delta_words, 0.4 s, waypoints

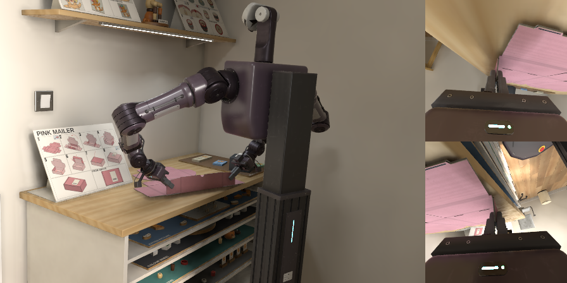R 121 522 1973, -60 64 -49, 53 -14 -83, 4. L -147 521 1768, 63 64 44, -65 13 74, 4. Base. Camera 569, 1 18 98, 100 -7 0

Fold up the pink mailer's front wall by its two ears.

R left 10 up 3 away 2 tipnear 20 cw 24 tipright 21 open 1 L right 1 up 3 away 9 tipnear 26 ccw 24 tipright 14 open 1 B500500500
